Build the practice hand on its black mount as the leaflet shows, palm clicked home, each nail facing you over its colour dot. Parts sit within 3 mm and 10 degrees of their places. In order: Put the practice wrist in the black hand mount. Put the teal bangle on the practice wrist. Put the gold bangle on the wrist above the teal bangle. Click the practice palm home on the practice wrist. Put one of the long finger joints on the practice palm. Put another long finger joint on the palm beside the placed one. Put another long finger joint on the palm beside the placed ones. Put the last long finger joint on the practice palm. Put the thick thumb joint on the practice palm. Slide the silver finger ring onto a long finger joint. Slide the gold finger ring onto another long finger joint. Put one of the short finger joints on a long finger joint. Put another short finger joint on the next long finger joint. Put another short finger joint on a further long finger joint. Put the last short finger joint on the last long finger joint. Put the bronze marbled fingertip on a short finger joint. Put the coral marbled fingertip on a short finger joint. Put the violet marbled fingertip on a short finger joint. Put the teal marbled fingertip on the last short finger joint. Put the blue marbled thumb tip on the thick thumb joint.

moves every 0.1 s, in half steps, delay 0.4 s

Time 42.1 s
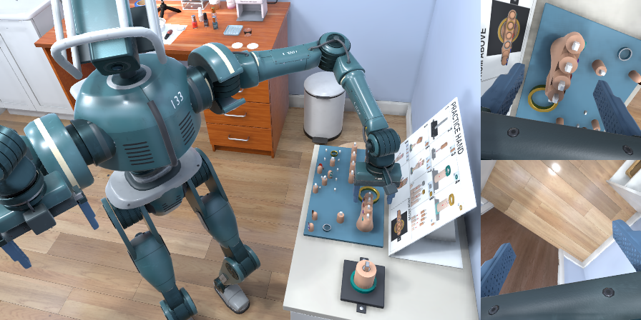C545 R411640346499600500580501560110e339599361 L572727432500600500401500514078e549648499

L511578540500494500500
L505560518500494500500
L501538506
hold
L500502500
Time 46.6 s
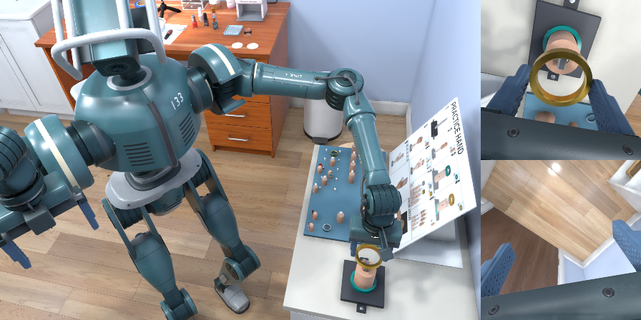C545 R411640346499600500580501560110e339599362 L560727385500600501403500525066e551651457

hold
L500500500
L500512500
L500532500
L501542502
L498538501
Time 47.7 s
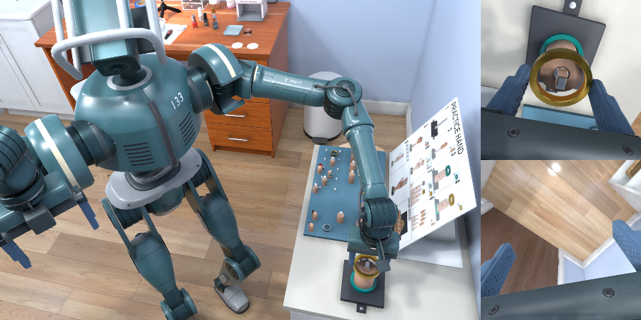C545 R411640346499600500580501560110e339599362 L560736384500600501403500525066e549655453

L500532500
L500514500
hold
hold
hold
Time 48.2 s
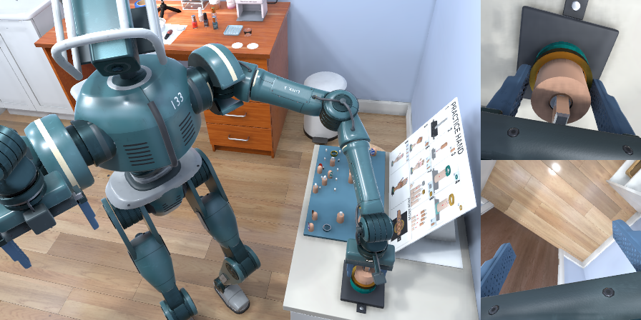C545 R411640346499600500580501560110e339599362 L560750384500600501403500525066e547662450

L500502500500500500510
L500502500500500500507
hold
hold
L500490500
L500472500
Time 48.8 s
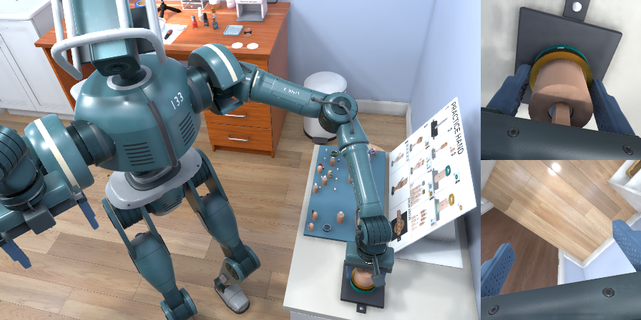C545 R411640346499600500580501560110e339599362 L560751384500600501403500525067e547663449

L500448500
L500428500
L503424505
L504436516
L509452536
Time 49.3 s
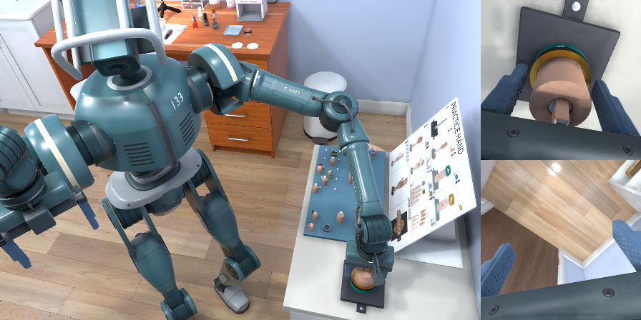C545 R411640346499600500580501560110e339599362 L560749384501600501403500525073e547662450

L515462563e515470567
L519468583500500500467e514472582
L522474591
L521480594
L521484594
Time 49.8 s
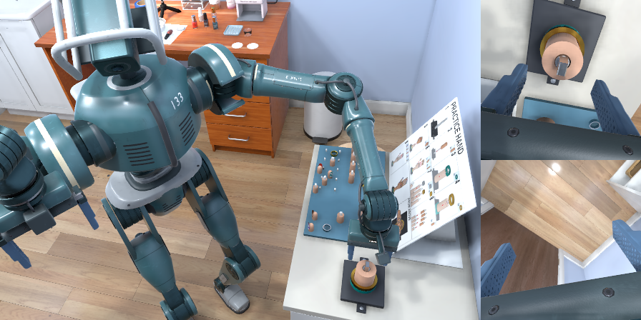C545 R411640346499600500580501560110e339599362 L561731388501600500403501525073e551653458

L523490593
L522498591
L517506575
L512514550
L506516527
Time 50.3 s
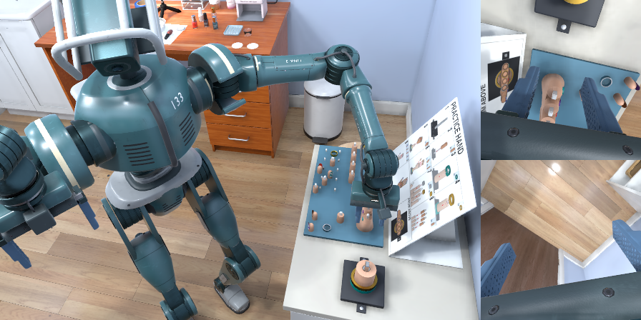C545 R411640346499600500580501560110e339599362 L566725413501600500403501525043e552648483

hold
hold
hold
L501520502
L501542502
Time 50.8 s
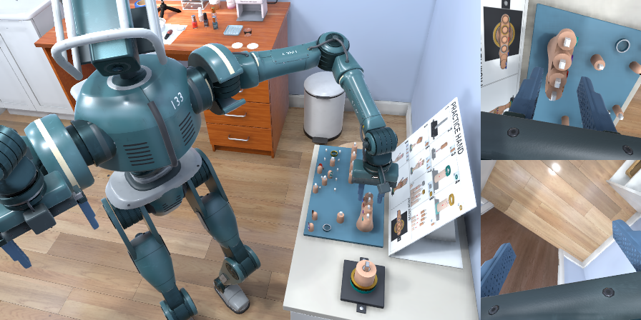C545 R411640346499600500580501560110e339599362 L570726430500600500403500525040e549648498

L501556502
L502560499
L500546500
L500526500
hold
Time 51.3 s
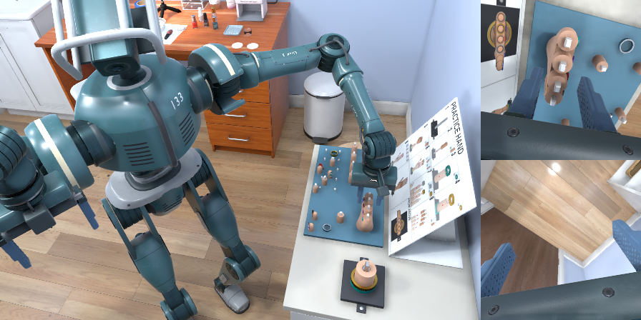C545 R411640346499600500580501560110e339599362 L570731431500600500403500525040e549649497

L500502500
L500500500500500500474
hold
hold
hold
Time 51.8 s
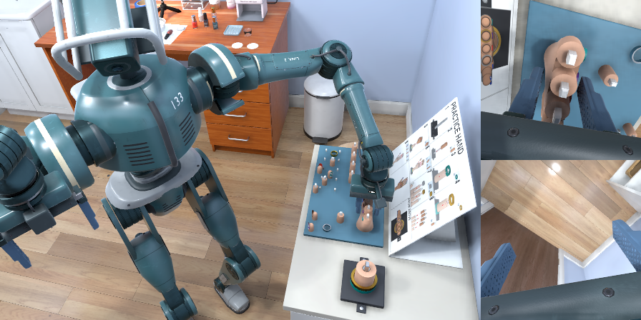C545 R411640346499600500580501560110e339599362 L570741431500600500403500525040e550652494

L500496500
L500480500
L501460497e499482510
L496446484
L491436468
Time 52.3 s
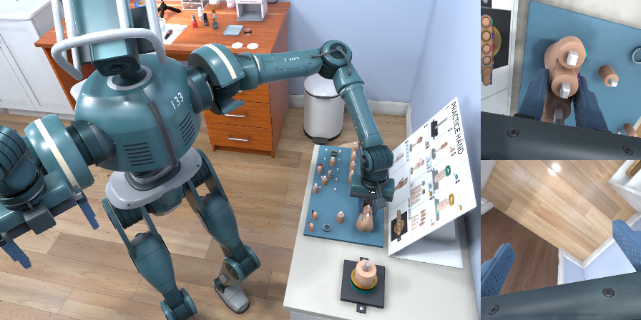C545 R411640346499600500580501560110e339599362 L570741431500600500403500525028e550652494

L487434445
L485434424
L481438414
L479444411
L478450409
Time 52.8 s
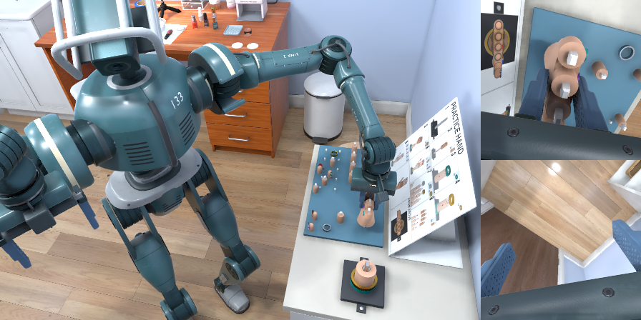C545 R411640346499600500580501560110e339599361 L570730427500600500403500525028e550649494

L478456404e500482415
L478470404498500501500e496484408
L479484411
L485506437
L492524465
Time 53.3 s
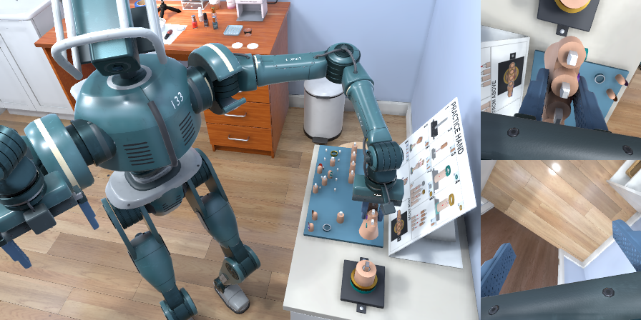C545 R411640346499600500580501560110e339599361 L565714404500600501403500525028e553645476

L499520489
L499506498
hold
hold
L501512502501500502500
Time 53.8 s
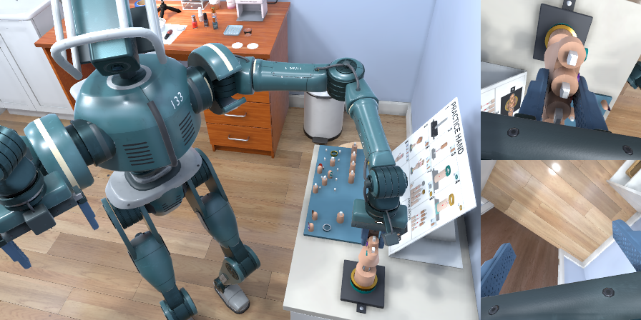C545 R411640346499600500580501560110e339599361 L560712384500600500403500525028e551645457

L501526502
L501528502
L500522500
L500522500
L500524500
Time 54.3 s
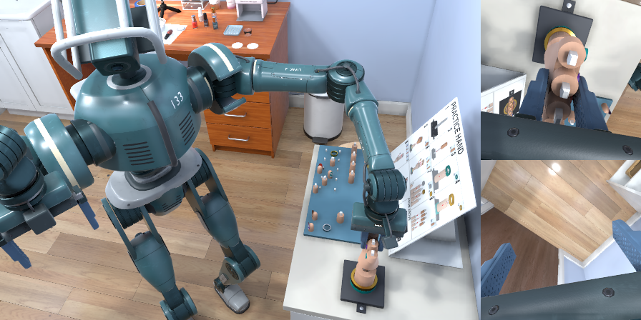C545 R411640346499600500580501560110e339599361 L560714384500600500403500525028e551645457

L500522500
L500520500
L500520500
L501526502
hold
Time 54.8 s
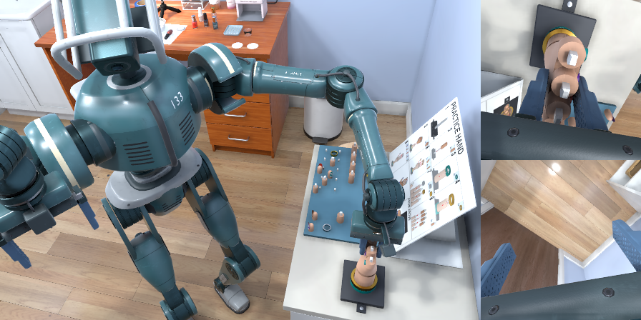C545 R411640346499600500580501560110e339599361 L561721384499600500403499525028e551649456

hold
L501514502
L501504502
L500498500
L500494500
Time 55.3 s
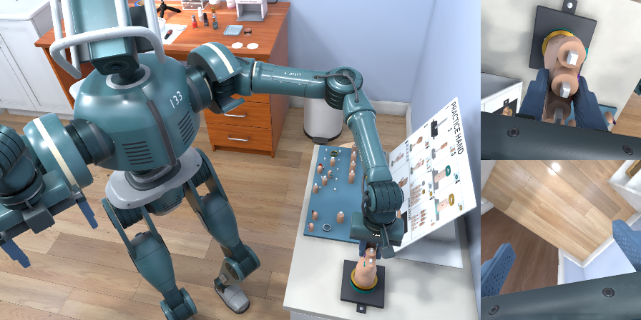C545 R410640347500600500580501560110e339599361 L560723384500600500403500525028e551649456

L500492500
hold
hold
L500498500500500500500
hold
hold
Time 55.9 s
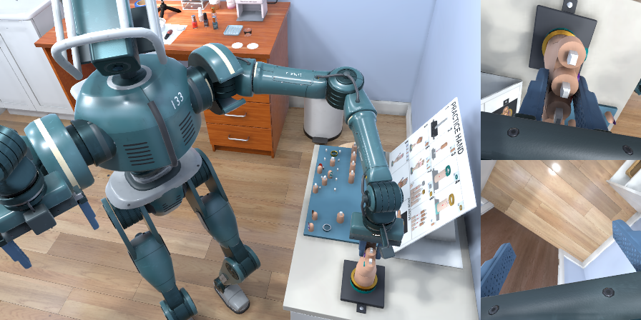C545 R411640346499600500580501560110e339599361 L560723384500600500403500525028e551649456

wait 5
L500500500500500500510
L500500500500500500506
hold
hold
L500496500
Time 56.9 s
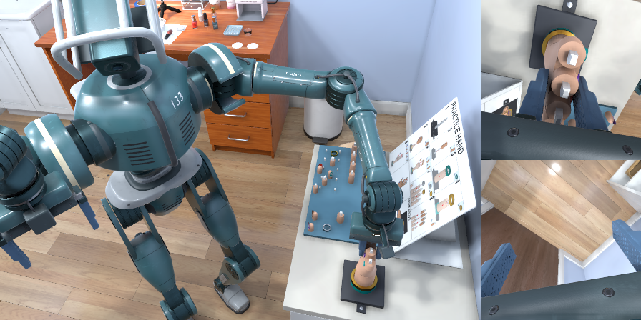C545 R411640346499600500580501560110e339599361 L560723384500600500403500525028e551649456

L500474500
L501450502501500502500
L502430508
L503426521
L509444552
L514468582500500500496
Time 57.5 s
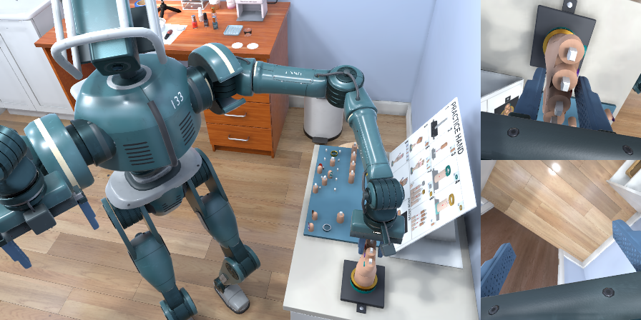C545 R411640346499600500580501560110e339599361 L560718384500600500403500525034e551648456

L516490597
L516504601
L516514601502500499500
L514518602
L514522602
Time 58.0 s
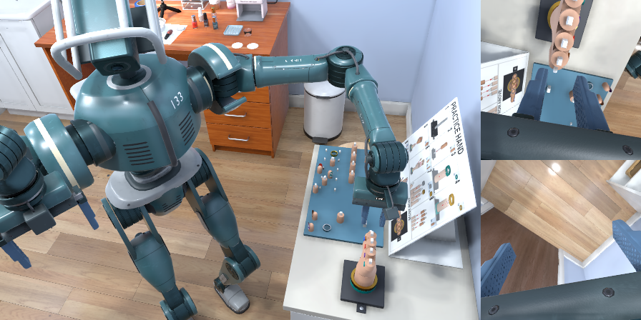C545 R411640346499600500580501560110e339599361 L562704398499600500403499525030e553642469

L516524601
L517526599
L515528600500502500500
L514530598
L514532598
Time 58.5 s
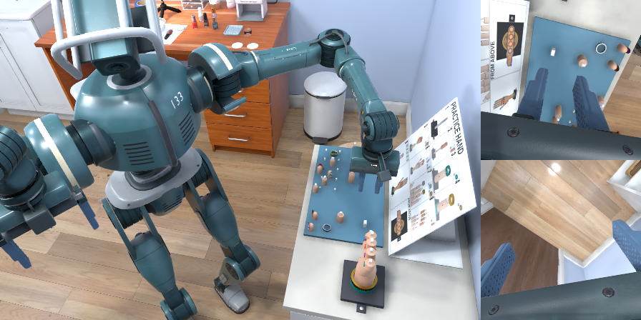C545 R411640346499600500580501560110e339599361 L566709426500600500403500525030e550644496

L516534597
L516534597
Re502500499 L516534597502500499500e456504552
L514536598
L515538595
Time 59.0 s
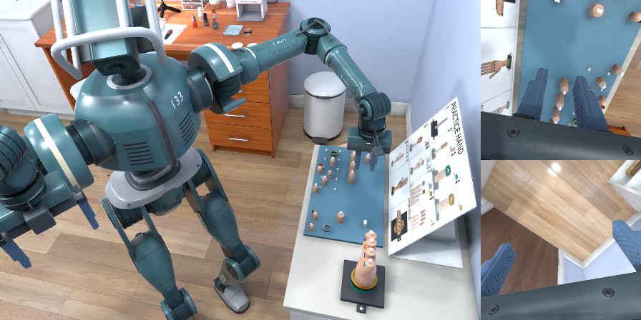C545 R411640346499600500580501560110e339599361 L570717454500600500403500526030e539646517

L515540595
L514540593
L514542593e470502524
Re500504500 L513544592e476506518
L512542583
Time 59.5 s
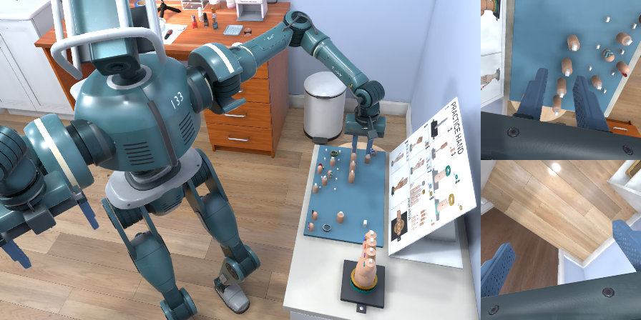C545 R411640346499600500580501560110e339599361 L574727481500600500403500526030e527646531

L509538561
L505530538
L504516516
hold
hold
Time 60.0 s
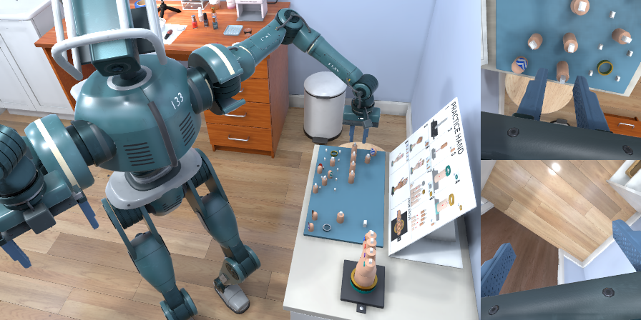C545 R411640346499600500580501560110e339599361 L577739505499600500403499526030e521646536

hold
hold
L494516497
L490532494
L494544497
L497548499
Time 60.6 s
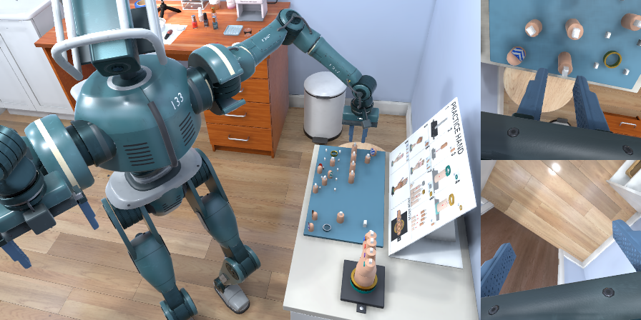C545 R411640346499600500580501560110e339599361 L577742508500600500403500526030e522646536

L500538500
L500522500499500498500
hold
hold
L500500500
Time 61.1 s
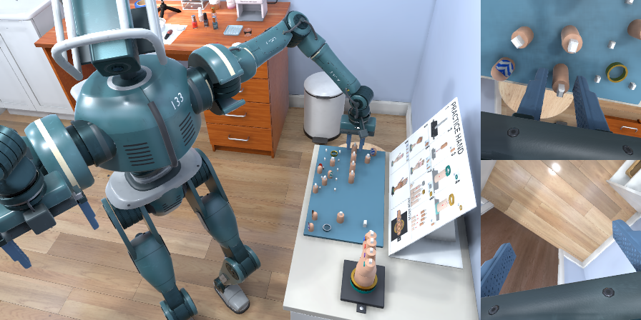C545 R411640346499600500580501560110e339599361 L576752507499600500403499526030e526647532

L500500500500500500482
hold
hold
hold
L500498500
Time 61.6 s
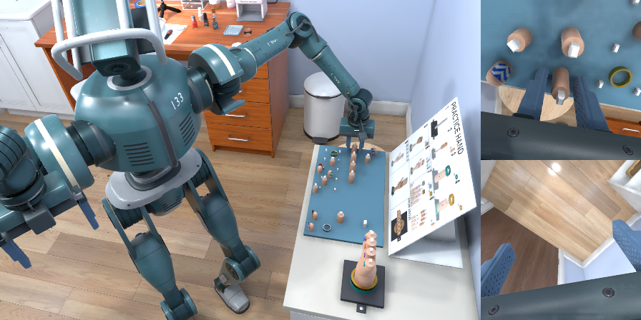C545 R411640346499600500580501560110e339599361 L576754507500600500403500526030e527647531

L500482500
L500462500500500500493
L500438496500500500504
L498420485
L494418460
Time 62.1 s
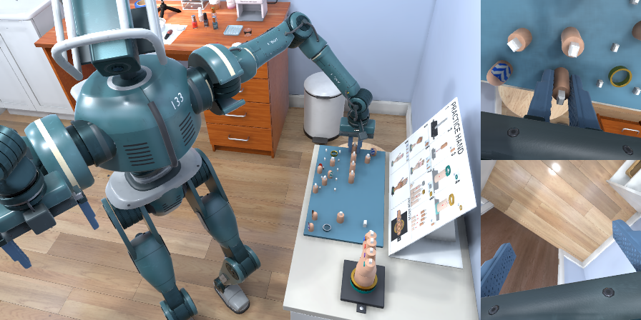C545 R411640346499600500580501560110e339599361 L576753507500600500403500526017e527647531

L491426436501500502500
L491436418
L490444409
L487452404
L486456402
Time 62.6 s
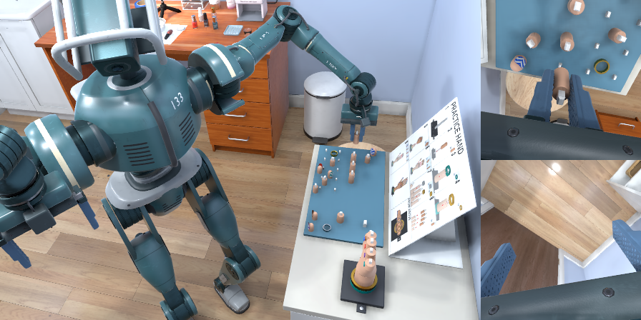C545 R411640346499600500580501560110e339599361 L575734501501600500403501526017e520644537

L487460404
L488462401
L487466399
L487468399
L488468397
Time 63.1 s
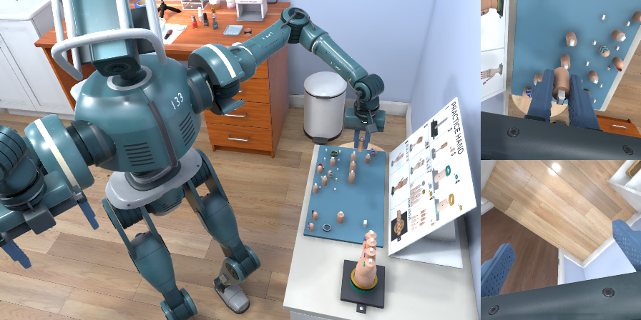C545 R411640346499600500580501560110e339599361 L572720476500600501403500526017e526644532

L488470397
L486474398e546498426
L486476398498500501500e542492419
Re500496500 L486476398e536492413
L487478399e532496411
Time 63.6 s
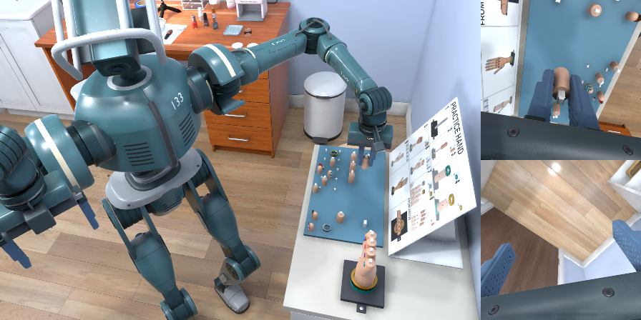C545 R411640346499600500580501560110e339599361 L569711451500600501403500526017e539646518

L488480397e526496407
L488482397e517494403
L486486398
L487492404
L490500425
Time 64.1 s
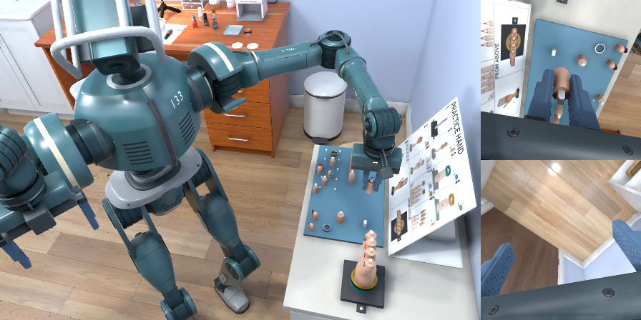C545 R411640346499600500580501560110e339599361 L566704419500600500403500526017e550645495

L493508451
L498508476500498500500
hold
hold
hold
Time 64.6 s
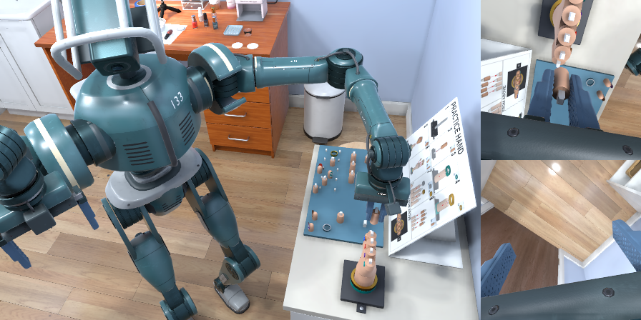C545 R411640346499600500580501560110e339599361 L563702395500600500403500526017e553644470

hold
L498516501
L498532501499500498500
L498536501
L498528501
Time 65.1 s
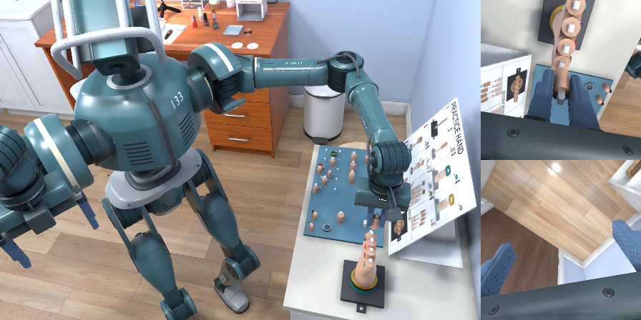C545 R411640346499600500580501560110e339599361 L563702393500600501403500525017e553644466

L500520500
L500516500
hold
hold
hold
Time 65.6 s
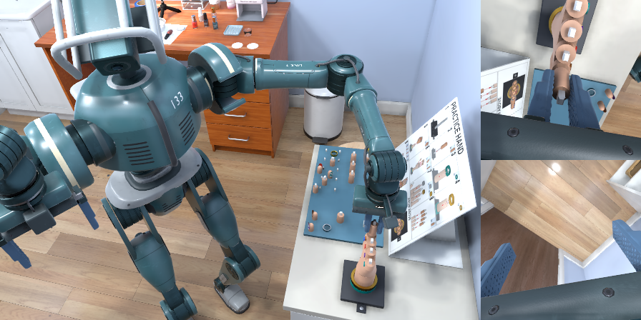C545 R411640346499600500580501560110e339599361 L562710393501600500403501525017e553647467

L500502500500500500510
L500502500500500500507
hold
L500500500
L500488500
L500466500
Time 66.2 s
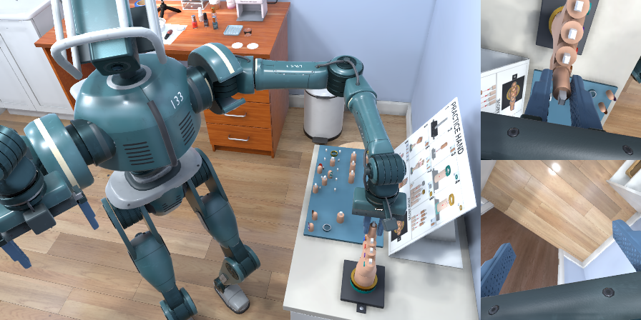C545 R411640346499600500580501560110e339599361 L562711393501600500403501525025e552648466

L502446508
L504436523
L507446549
L508474580
L513502601501500502506
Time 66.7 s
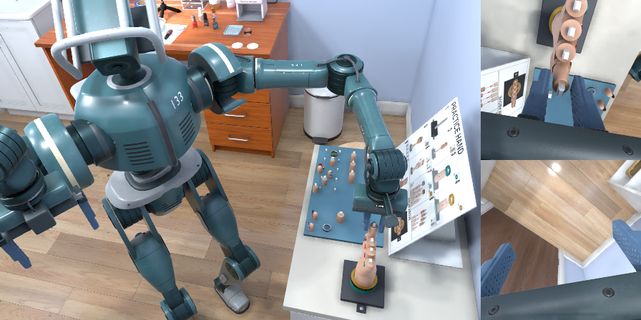C545 R411640346499600500580501560110e339599361 L562708393501600500403501525024e553647467

L515518604
L514528602
L511534602
L513538601
L515540600
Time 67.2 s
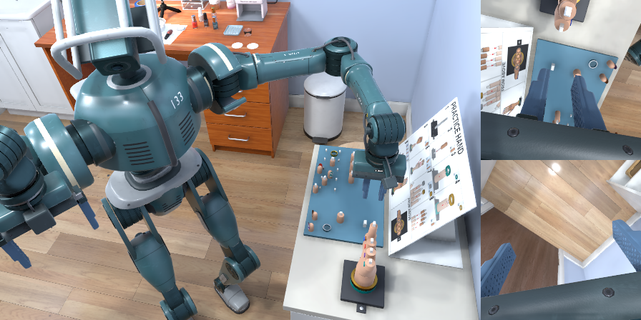C545 R411640346499600500580501560110e339599361 L565699413500600500403500525029e552644483

L512542599
L511544597
L513546596
L513546596
Re498500501 L513548596e456500552
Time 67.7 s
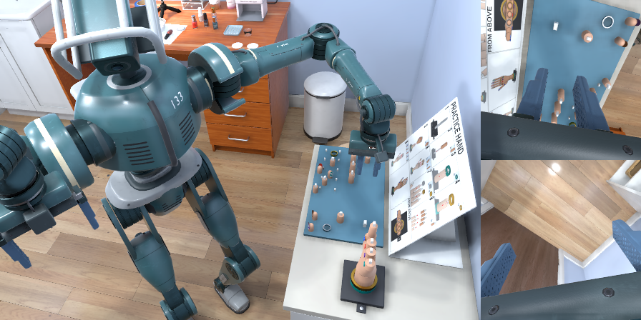C545 R411640346499600500580501560110e339599361 L568709441500600500403500525030e545646508

L512550594
L513552592
L511554593
L512556590
L512558587
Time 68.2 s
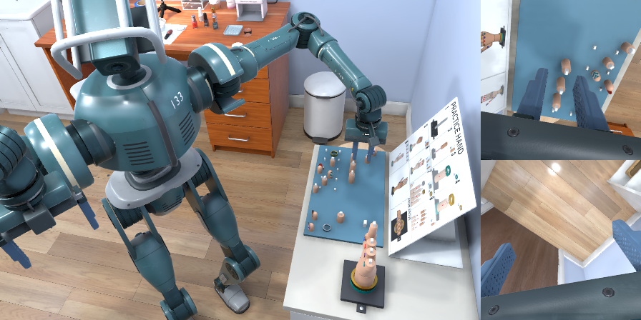C545 R411640346499600500580501560110e339599361 L571722467500600500403500525030e533645526

L511552572501502497500
L507544549
L502528529500500500500
L501512511
hold
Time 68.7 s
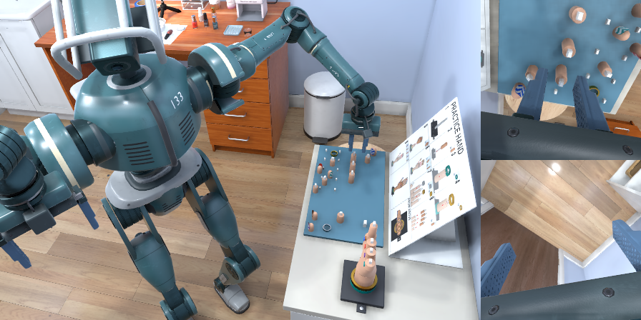C545 R411640346499600500580501560110e339599361 L574737492500600500403500525030e526643533

hold
hold
L496516497e504508500
L494534497
L495544496
L497548499
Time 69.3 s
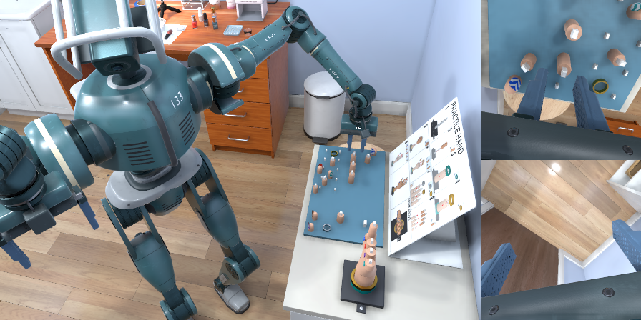C545 R411640346499600500580501560110e339599361 L574742497500600500403500526030e526643533

L500536500
L500520500
L500508500
L500502500
hold
